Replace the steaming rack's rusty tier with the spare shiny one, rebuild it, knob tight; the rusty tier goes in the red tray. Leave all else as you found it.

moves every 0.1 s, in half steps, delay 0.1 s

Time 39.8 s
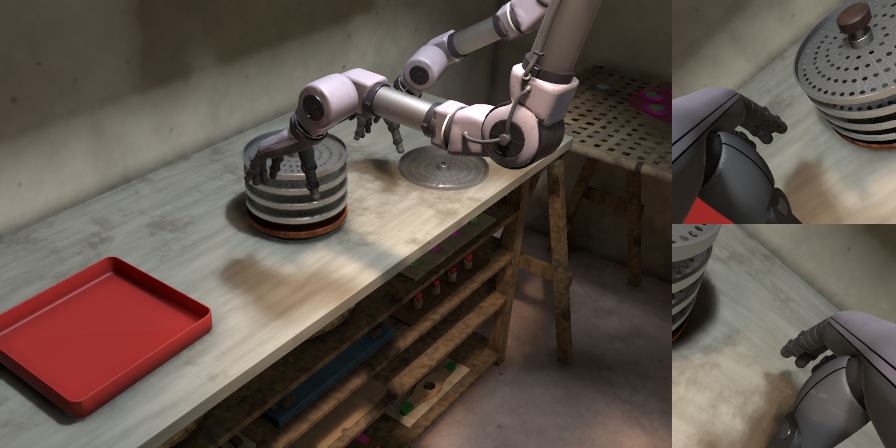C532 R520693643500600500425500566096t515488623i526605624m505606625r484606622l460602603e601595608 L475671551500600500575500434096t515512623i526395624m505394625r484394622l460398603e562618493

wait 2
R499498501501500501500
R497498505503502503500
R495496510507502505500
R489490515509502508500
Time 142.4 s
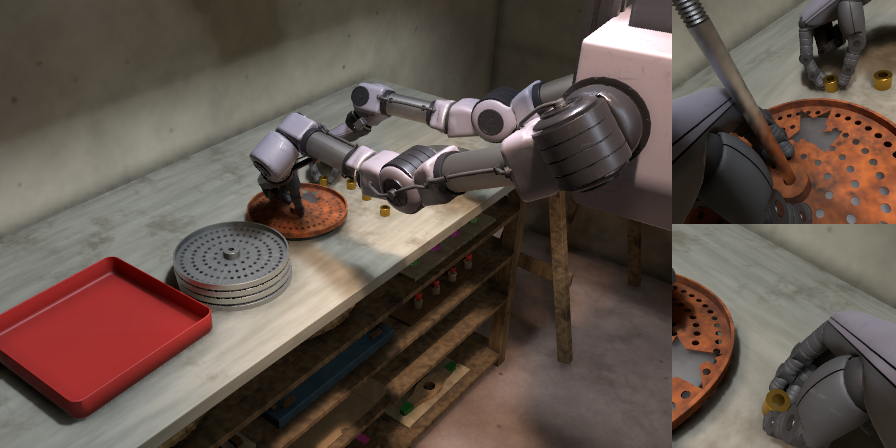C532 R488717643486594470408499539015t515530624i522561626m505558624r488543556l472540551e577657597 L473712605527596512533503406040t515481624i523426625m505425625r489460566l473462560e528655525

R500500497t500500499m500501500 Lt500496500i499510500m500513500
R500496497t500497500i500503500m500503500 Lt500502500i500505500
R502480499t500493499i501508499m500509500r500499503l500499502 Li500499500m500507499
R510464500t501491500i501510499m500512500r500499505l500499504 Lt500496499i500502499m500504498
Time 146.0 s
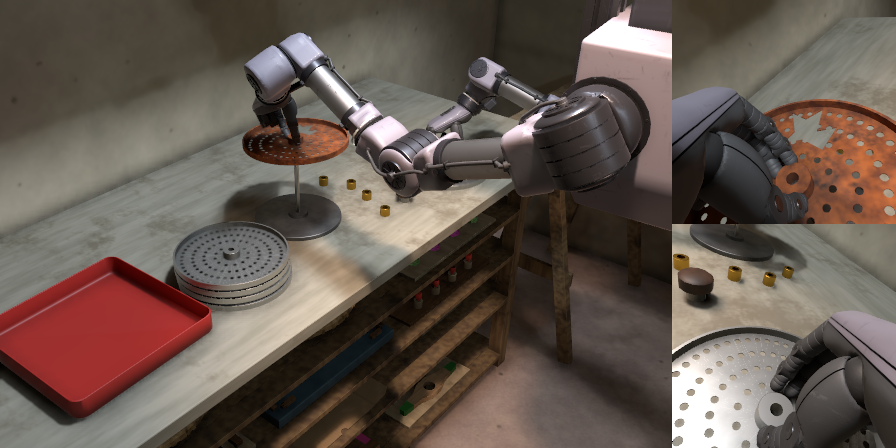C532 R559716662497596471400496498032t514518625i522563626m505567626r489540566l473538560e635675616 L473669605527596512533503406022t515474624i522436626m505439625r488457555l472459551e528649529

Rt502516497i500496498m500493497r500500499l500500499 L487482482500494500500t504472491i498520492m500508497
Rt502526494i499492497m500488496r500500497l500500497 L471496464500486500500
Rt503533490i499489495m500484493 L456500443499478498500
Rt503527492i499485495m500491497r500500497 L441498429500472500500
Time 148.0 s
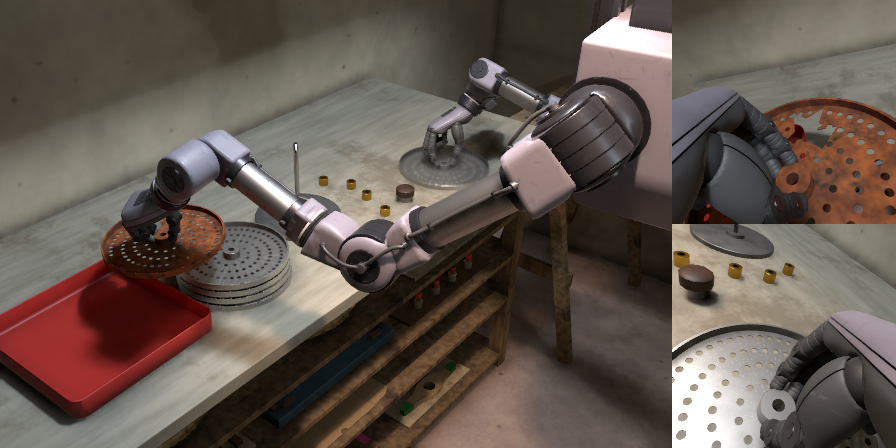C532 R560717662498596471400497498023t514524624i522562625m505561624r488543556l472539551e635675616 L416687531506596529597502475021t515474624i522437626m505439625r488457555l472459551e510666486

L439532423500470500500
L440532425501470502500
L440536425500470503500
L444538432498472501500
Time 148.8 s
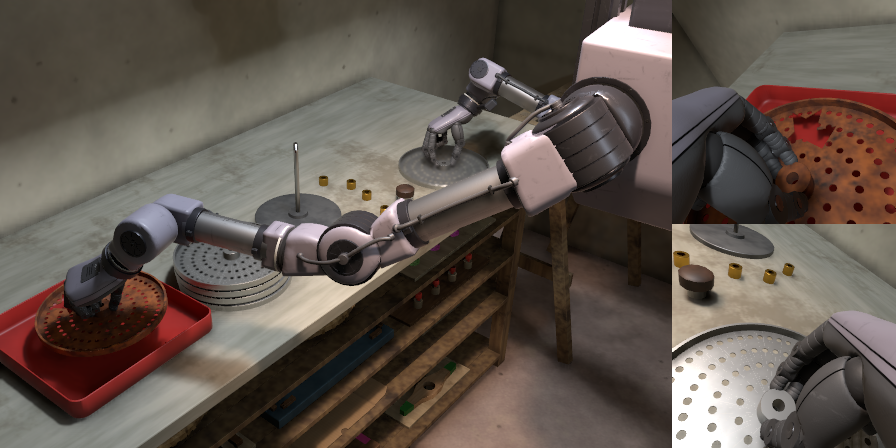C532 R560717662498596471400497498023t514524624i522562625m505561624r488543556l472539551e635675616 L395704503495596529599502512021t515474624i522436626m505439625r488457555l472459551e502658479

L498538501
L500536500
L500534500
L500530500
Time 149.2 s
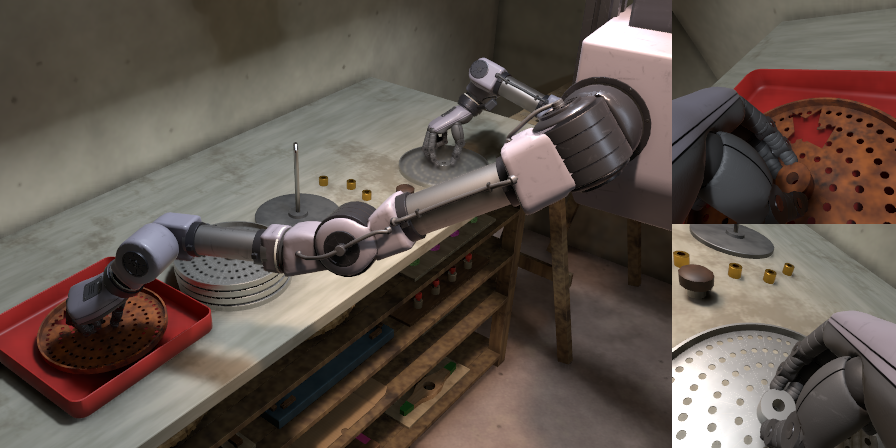C532 R560717662498596471400497498023t514524624i522562625m505561624r488543556l472539551e635675616 L394713503495596528599502512021t515474624i522436626m505439625r488457555l472459551e501656481

L498514501
L500506500
hold
L504504499i498521492m500506499
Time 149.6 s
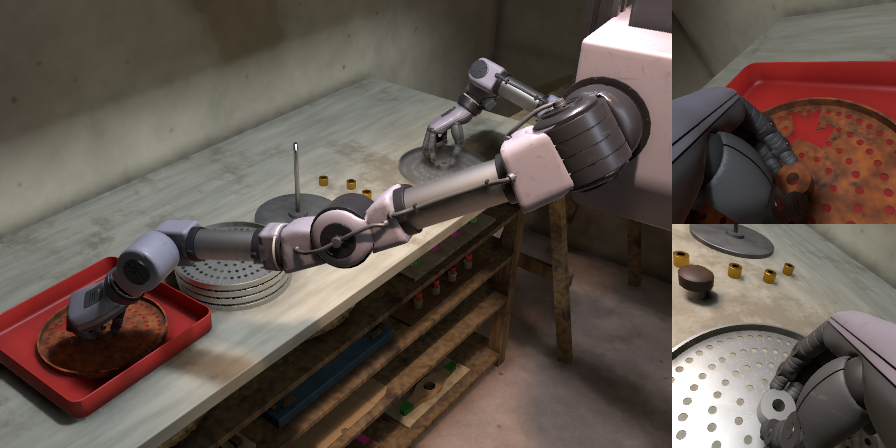C532 R560717662498596471400497498023t514524624i522562625m505561624r488543556l472539551e635675616 L394716503494596528599503512022t515474624i522437626m505439624r488457555l472459551e500653483

hold
Ri499483494m500491497l500501500
R502500499 L504506499t503479494i499516494m500504499
R500482497 L503506500502500499500t501493499i500506499m500501500
R496462495t504524493i499484494m500492497 L503504500t500501500i500499500m500499500
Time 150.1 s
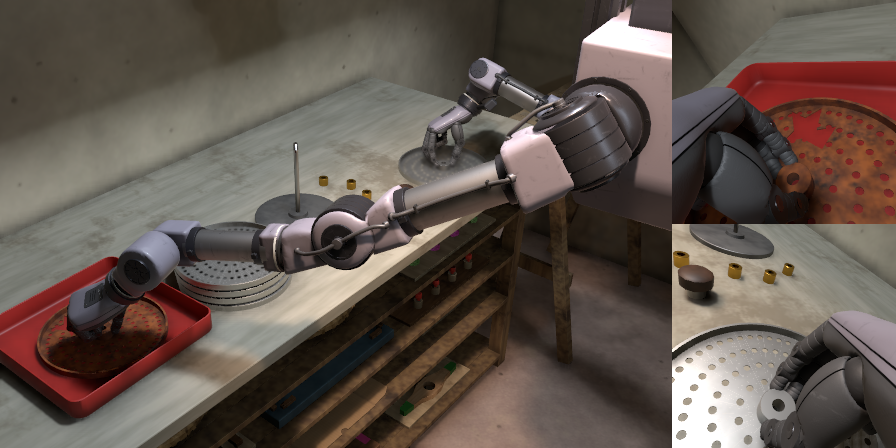C532 R560717662498596471400497498023t514524624i522562625m505562624r488543556l472540551e635675616 L394715503493596528599503512022t515475624i522437626m505439625r488457555l472459551e501654483

R475444486t504520495i499485495m500494498
R453438472 L503500500i500499500m500498500
R436440460t504523494i499484494m500493497 L502482499t500500499i500499500
R428444456t503527492i499483493m500492497 L502460499t500502500i500497500m500496501
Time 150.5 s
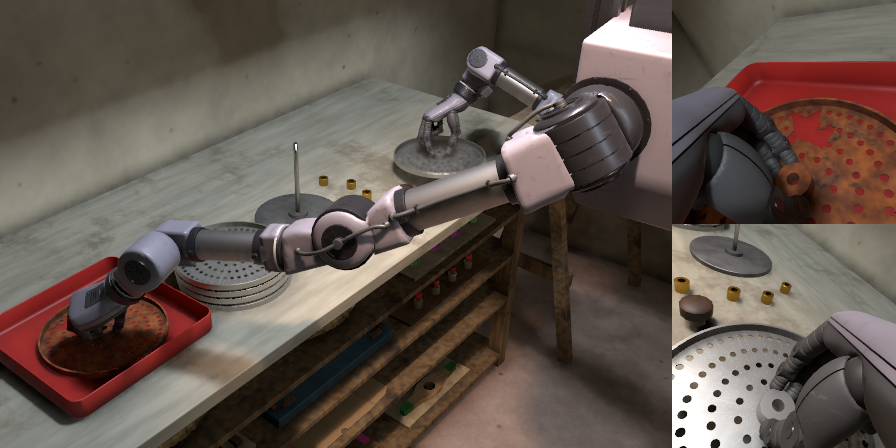C532 R555706659498596471400497499023t515523624i522562625m505561625r488543556l472540551e633675616 L394715504494596529599503512025t515477625i522435626m505438624r488457555l472459551e501654483

R424446453t503528491i499482492m500491496 L506438505500504500500t500505499i501493499m500492500r500501503l500501502
R424446453 L515432514500512500500t500507500i501491499m500489500r500501505l501502505
R428446456t504528491 L529456526500524500500t500508500i501490500m500487500r500501506l501503505
R428446456 L539484533502532499500t500509500i501490500m500488500r500501506l500502506
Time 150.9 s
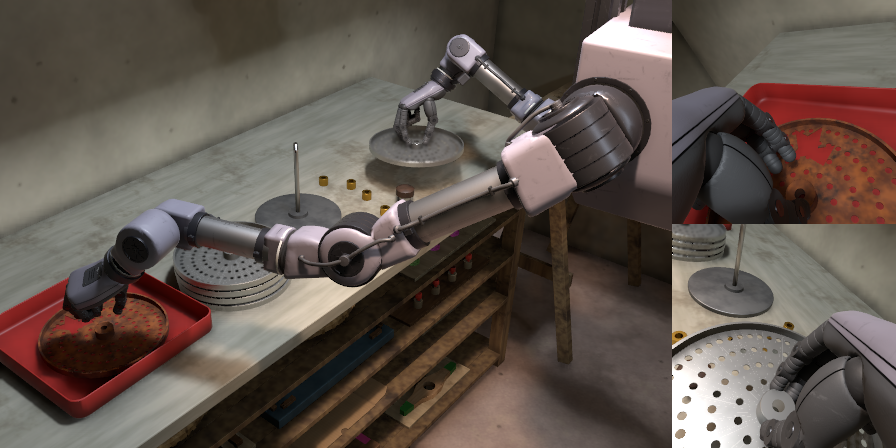C532 R539695648498596471400497499023t514523624i522561625m505561625r488543556l472540551e618676611 L396704505495596529600503508036t515481624i523428625m505431625r488458558l472460553e503659478

R427446454 L543496538500534497500t500510500i501489500m500488500r500501505
R427448454 L541496540500534500500t500510500i501489500m500489500r500501504l500500503
R426448455 L541494540500536500500t500506500
R426446455 L545498539502536499500
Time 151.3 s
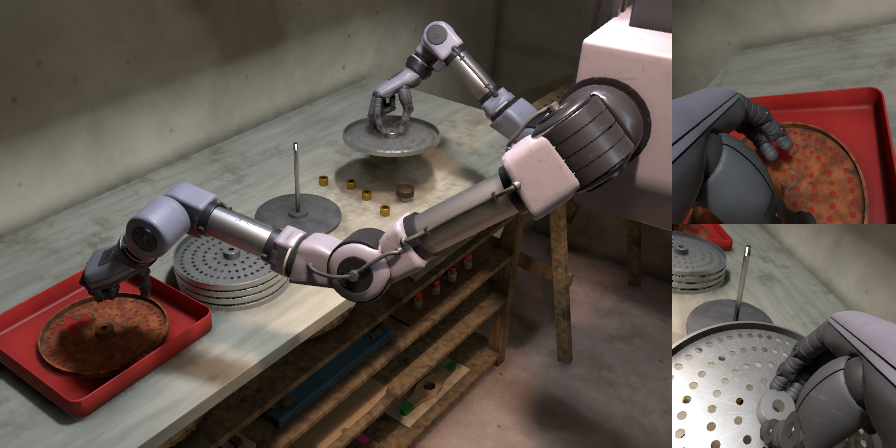C532 R524683638498596471400497499023t514523624i522561625m505561625r488543556l472540551e600673604 L405701513502596529599503484062t515492624i524415625m505415625r489459565l473462559e507664476

R427446454 L543496538502534499500
R428448456 L540496538502534499500
R424450453 L541496540502536499500
R422456453 L541496540500536500500
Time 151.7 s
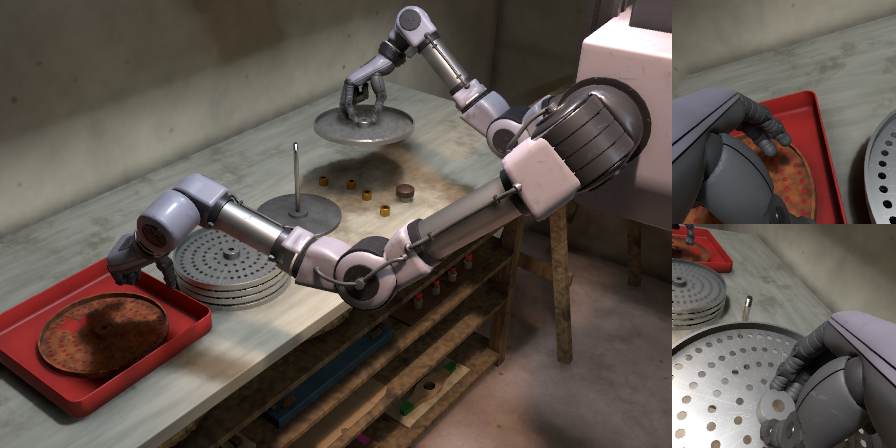C532 R508672627498596471400498498023t514523624i522561625m505561625r488543556l472540551e583666596 L414700522510596528591503458068t515495624i524412625m505412625r489460566l473462559e509667476

R419474450 L543496538499534498500
R417490447 L544496540500534497500
R416498445 L543494538502534499500
R418500448 L541494537500534500500
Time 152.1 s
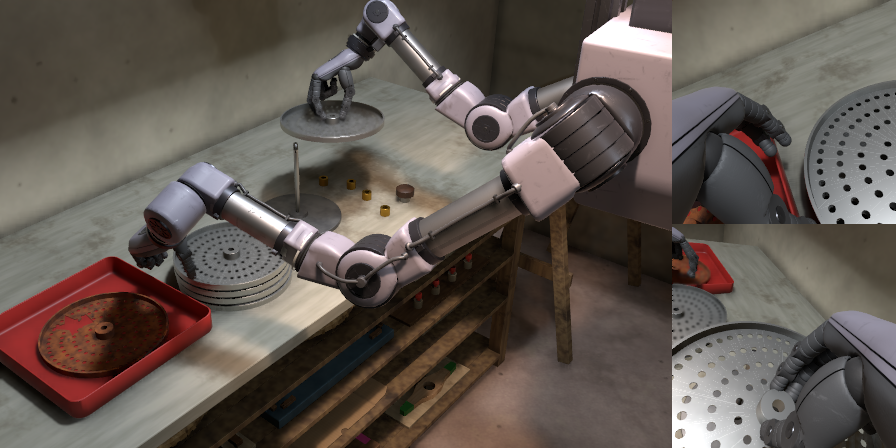C532 R490666616498596471400498498023t514523624i522561625m505561625r488543556l472540551e570656587 L424700530517596524577502436068t515495624i524411625m505412625r489460566l473462559e509667478

R430504457 L541496540500534500500
R445508468 L543496543502536499500
R468518483 L543498538500534497500
R488526494 L543498538499532498500
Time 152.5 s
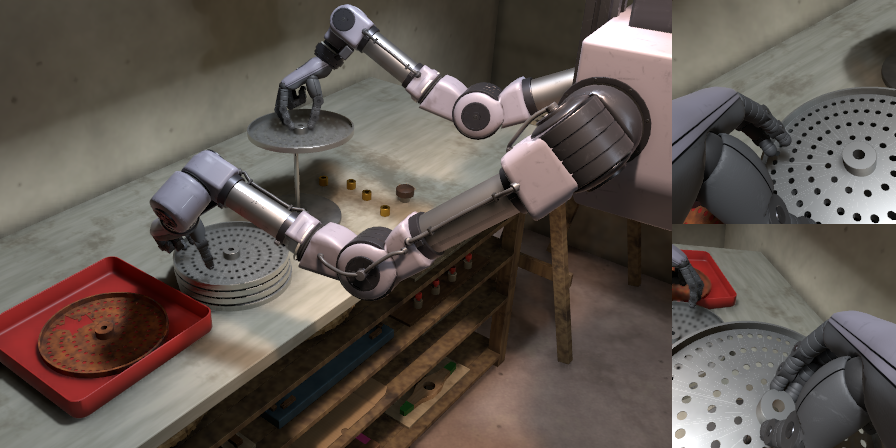C532 R475667606499596471400498498023t514523624i522561625m505561625r488543556l472540551e563647581 L433698539522596519557503418068t515495624i524411625m505412625r489460566l473462559e510667482

R501518502 L536500533500528500500
L530504528500524500500
L521504519500518500500
L515502514500512500500
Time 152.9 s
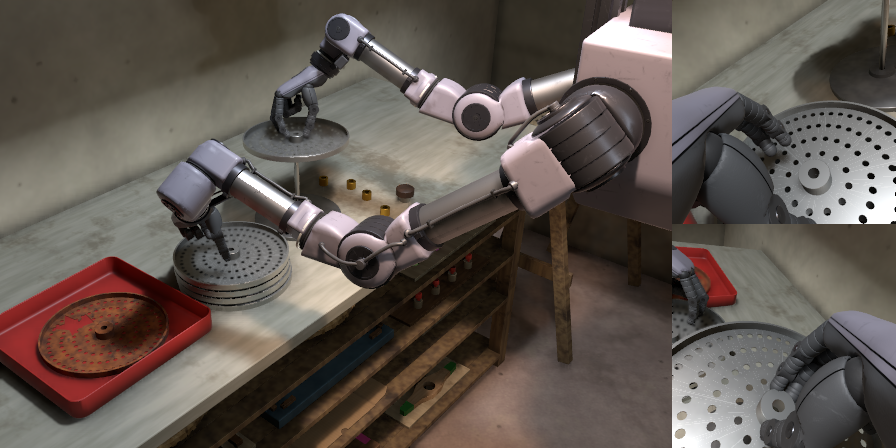C532 R474670605498596471400497498023t514523624i522561625m505561625r488543556l472540551e563648580 L441699546526596513538502408068t515495624i524411625m505412625r489460566l473462559e510665488

L507502507
L501500502502502499500
hold
L499500498500500500500
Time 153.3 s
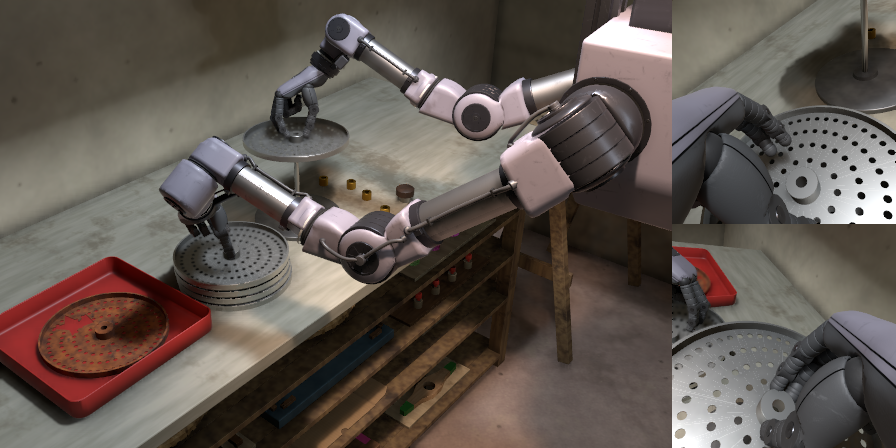C532 R474670605498596471400497498023t514523624i522561625m505561625r488543556l472540551e563648580 L443699548527596512532503405068t515495624i524411625m505412625r489460566l473462559e510665489

hold
hold
R498498501
hold
hold
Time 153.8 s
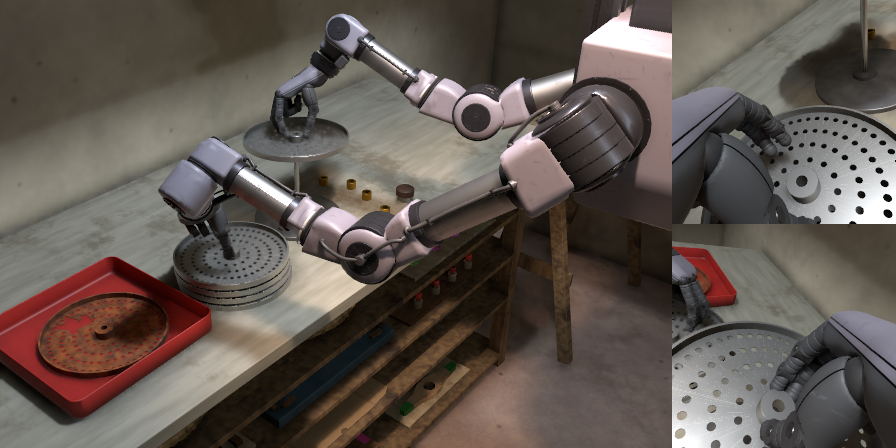C532 R474670605498596471400497498023t514523624i522561625m505561625r488543556l472540551e563648580 L443699548527596512532503405068t515495624i524411625m505412625r489460566l473462559e510665489

hold
R498500501
hold
R498504501
R498508501
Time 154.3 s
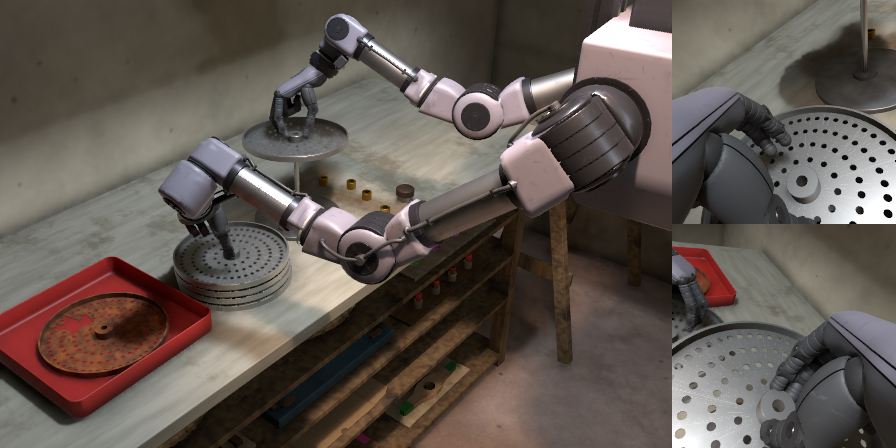C532 R474670605498596471400497498023t514523624i522561625m505561625r488543556l472540551e563648580 L443699548527596512532503405068t515495624i524411625m505412625r489460566l473462559e510665489

R500514500
R500518500
R500532500
R500548500
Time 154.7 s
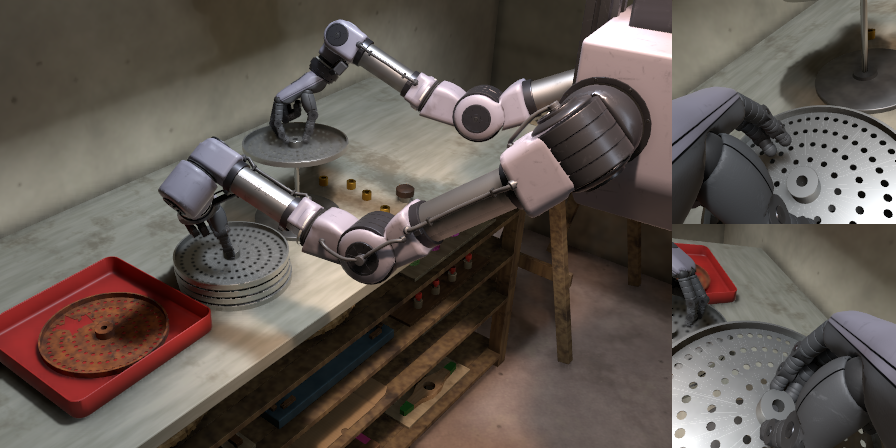C532 R473674605498596471400497498023t514523624i522561625m505561625r488543556l472540551e564649580 L443699548527596512532503405068t515495624i524411625m505412625r489460566l473462559e510665489

R498570501
R498588501
R501596502
R501594502t505528491m500493497
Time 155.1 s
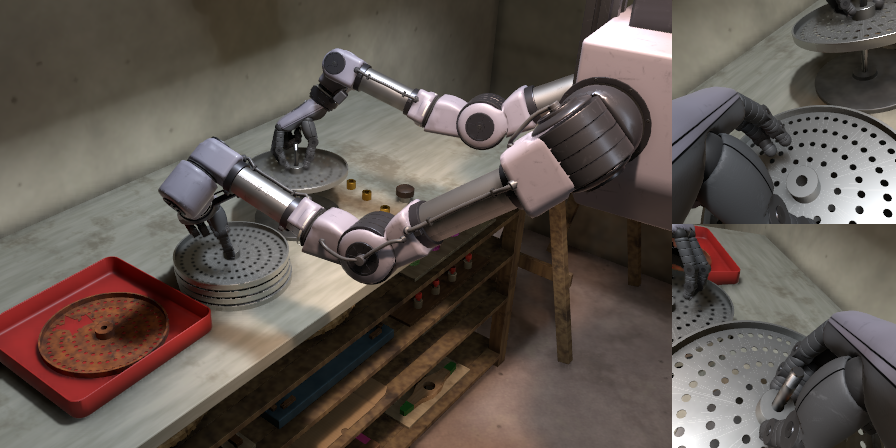C532 R473691605498596471400498498023t515523624i522561625m505561625r488543556l472540551e566653579 L443699548527596512532503405068t515495624i524411625m505412625r489460566l473462559e510665489

R498588501
R498570501
R498552501
R498536501
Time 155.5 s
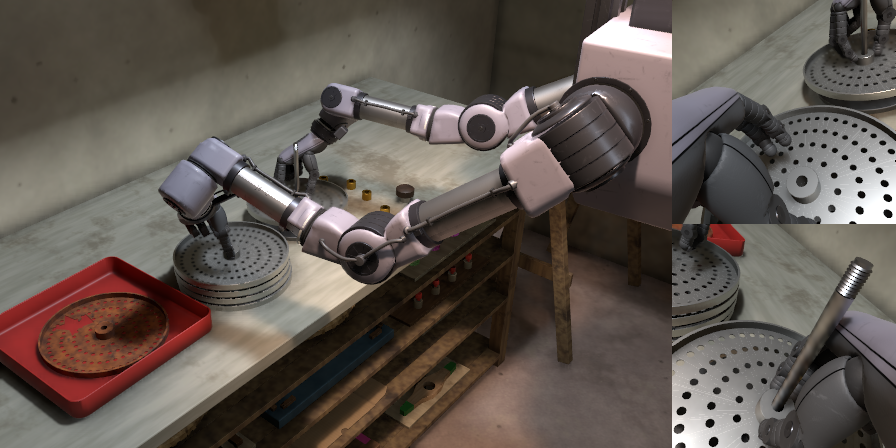C532 R474709605498596471400498498023t516523624i522562625m505561625r488543556l472540551e567654581 L443699548527596512532503405068t515495624i524411625m505412625r489460566l473462559e510665489

R500518500
R500504500
Rt502528491i498481492
hold
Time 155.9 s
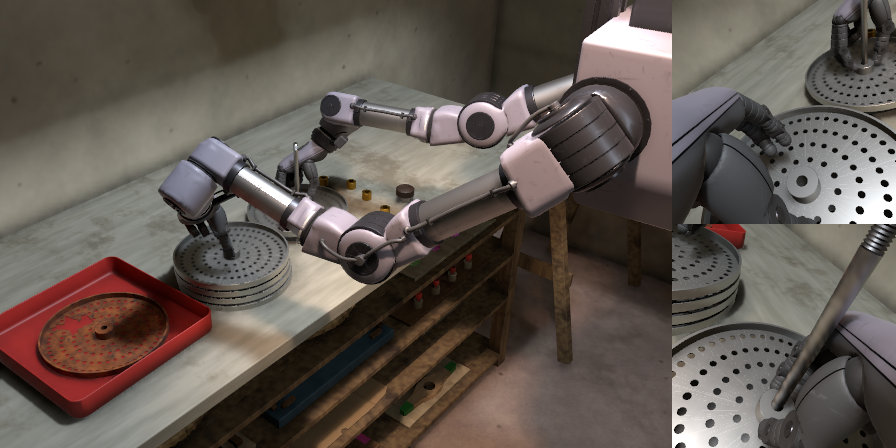C532 R473713605498596471400497498023t516523624i522562625m505561625r488543556l472540551e567653582 L443699548527596512532503405068t515495624i524411625m505412625r489460566l473462559e510665489

R500500500t502521494i499486495m500495498
Rt501507499i500495499m500498500
R500498500t501500500i500501500m500501500
Rt501499500
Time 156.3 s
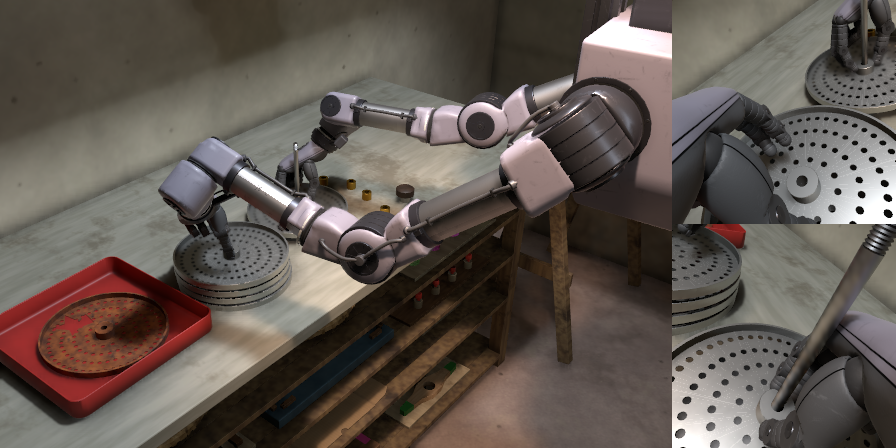C532 R473713605498596471400497498024t515522624i522562625m505561625r488543556l472540551e567653581 L443699548527596512532503405068t515495624i524411625m505412625r489460566l473462559e510665489

R500496500i500501500
R500478503t501500500m500501500
R500462510t501498500i500503500m500503500
R500460537t500495500i501508500m500509500r500499503l500499502
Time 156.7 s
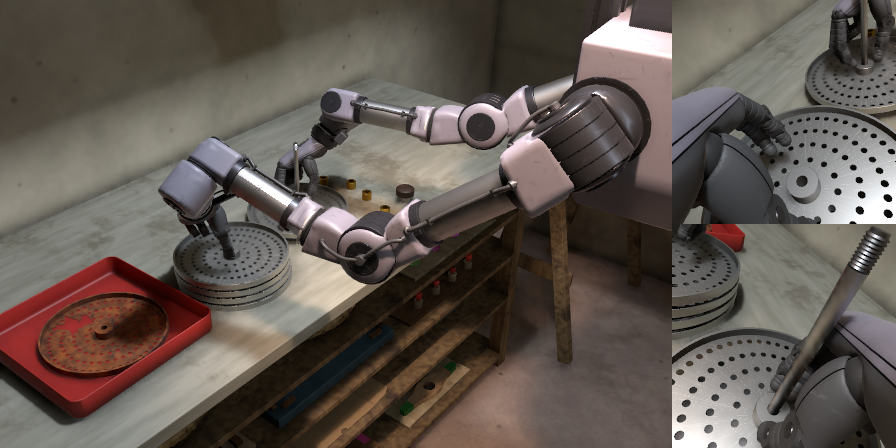C532 R473709606498596471400497498027t516521624i522564625m505563625r488543556l472540551e567654581 L443699548527596512532503405068t515495624i524411625m505412625r489460566l473462559e510665489

R502470570t499493500i501512500m500513500r500498506l500499504
R513480589497508500500t499492500i501513500m500514500r500497507l500499504
R524490588497518500500t499491500i501512500m500513500r500499506l500499505
R537504579497526500500t500493500i501509500m500509500r500500504l500499504
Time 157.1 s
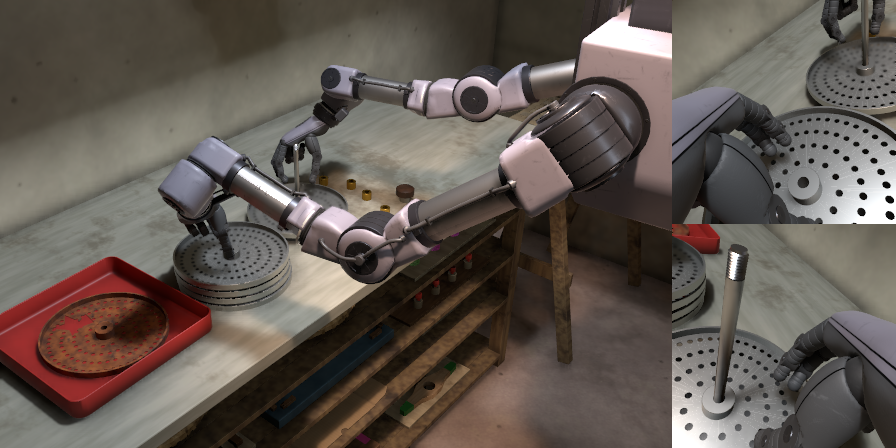C532 R475704621497595470400498503048t515514625i523577625m505577625r489540562l473539555e565644591 L443699548527596512533503405068t515495624i524411625m505412625r489460566l473462559e510665489

R544510572497532500500t500496500l500499504
R546512568497534500500t500499500r500500502l500499502 L500500500
R543510563497532500500
R535512556499528498500t500501500
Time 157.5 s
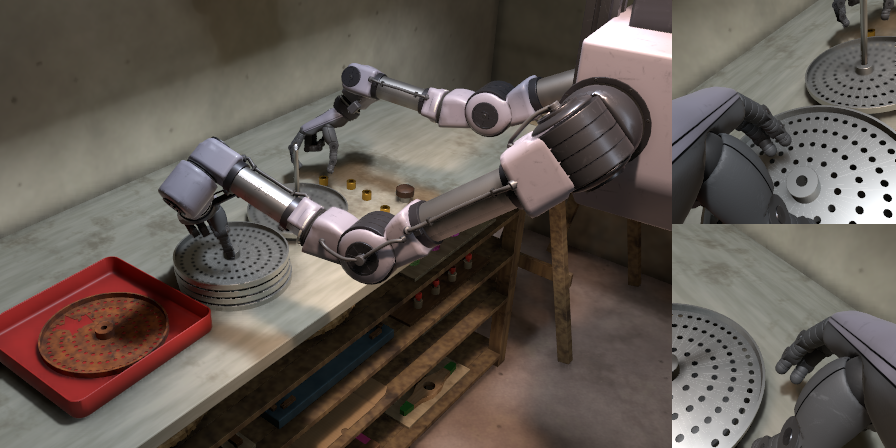C532 R484705637490595470403498526060t515508625i524584625m505584625r489540566l473538559e573653595 L443699548527596512532503405068t515495624i524411625m505412625r489460566l473462559e510665489

R530516545499522498500
R519522526500512500500
R506526508500504500500
R500518500
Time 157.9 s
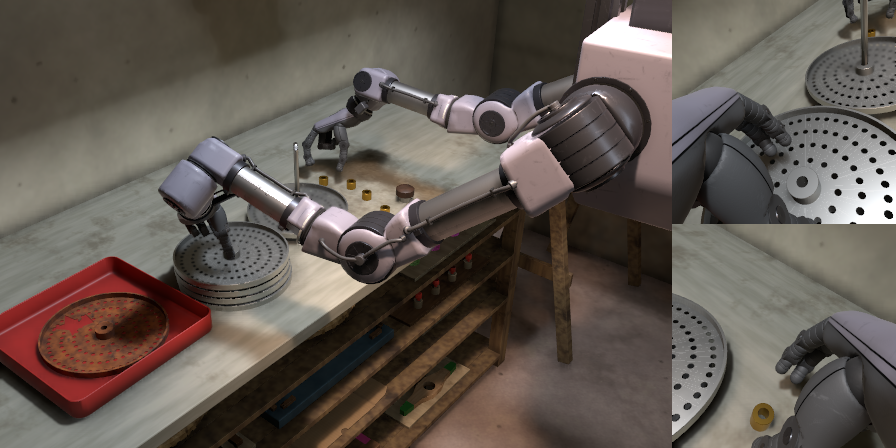C532 R489709645487595470408499539060t515509625i524584625m505584625r489540566l473538559e578658597 L443699548527596512532503405068t515495624i524411625m505412625r489460566l473462559e510665489

hold
R500502500
hold
R499502498t500501500i500498500m500499501
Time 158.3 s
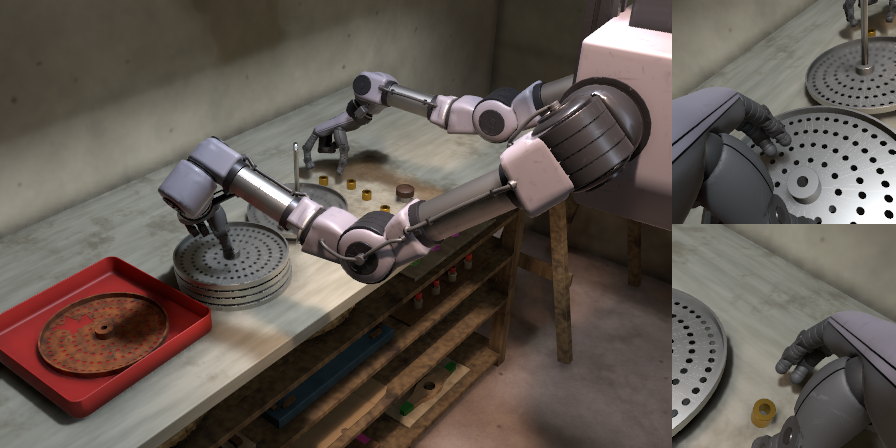C532 R489711645487595470408499539059t515509625i524584625m505584625r489540566l473538559e577658597 L443699548527596512532503405068t515495624i524411625m505412625r489460566l473462559e510665489

R495512494t500505500i500495500m500495501
R495522489t500508500i499491500m500492500
R497526490t500511500i499490500m500489500
R498524494t500511500i499489500m500489500
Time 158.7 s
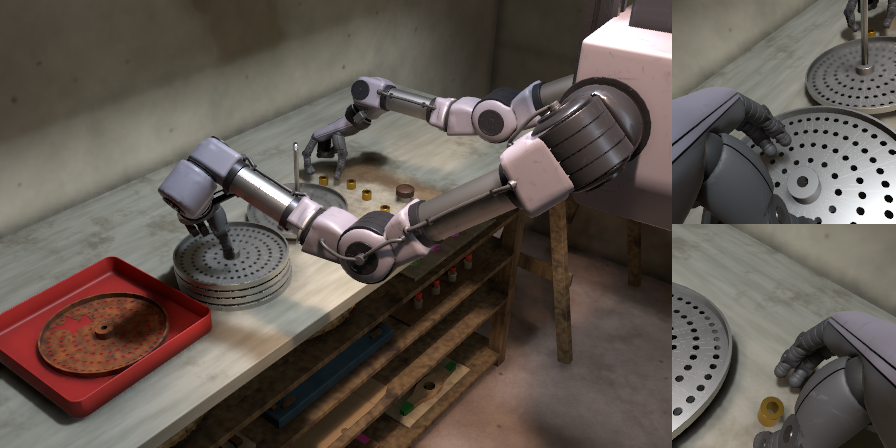C532 R488714643487595470408499539048t515515625i523577625m505578625r489540566l473538559e577658597 L443699548527596512532503405068t515495624i524411625m505412625r489460566l473462559e510665489

R499516498t500510500i499489500m500489500
R498506501t500510500i499489500m500489500
Rt500510500i499489500m500489500
Rt500511500i499494500m500494500
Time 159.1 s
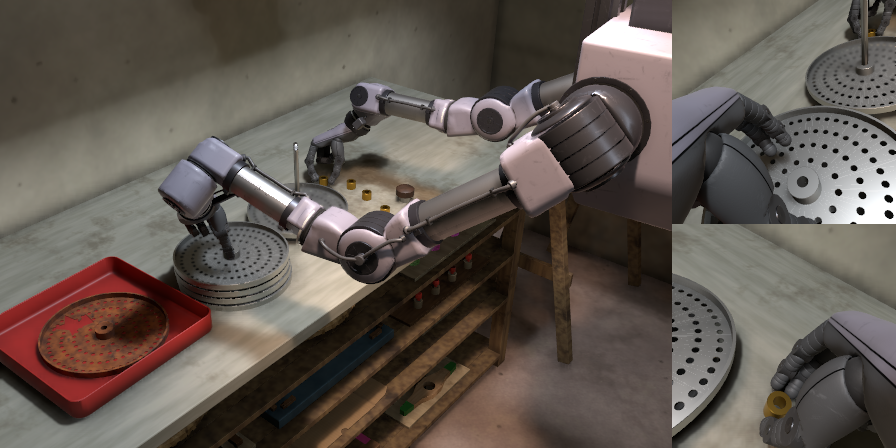C532 R487717643487595470408499539022t515527625i522564626m505564626r489540566l473538559e576657597 L443699548527596512532503405068t515495624i524411625m505412625r489460566l473462559e510665489

Rt500504500i500495500m500495500
Rt501509497i500494498m500496498r500500499
R502504499t502519492i499489495m500491495r500500497l500500498
Rt503525490i499487494m500490494
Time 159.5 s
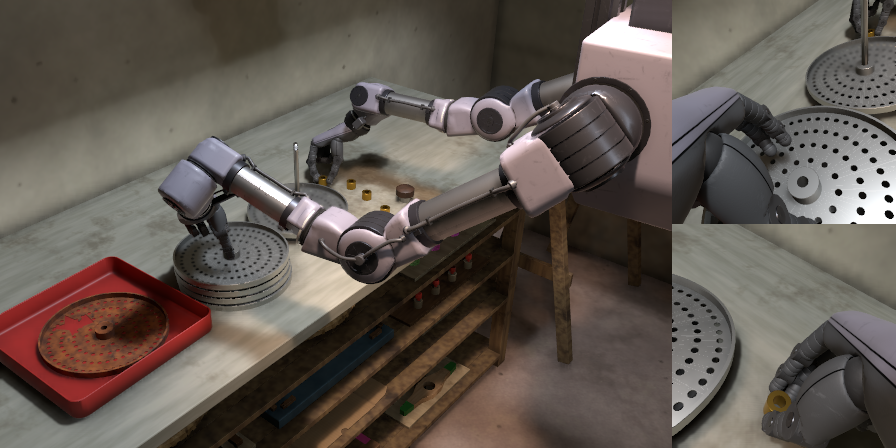C532 R488717643487595470408499539015t515530625i522561626m505560625r489540566l473538559e576657597 L443699548527596512532503405068t515495624i524411625m505412625r489460566l473462559e510665489

Rt503523491i499488495r500500497l500500497
Rt503525490i499486495m500489495r500500497
R502498499t503525490m500488495l500500498
R502478499i499485495r500500497l500500498
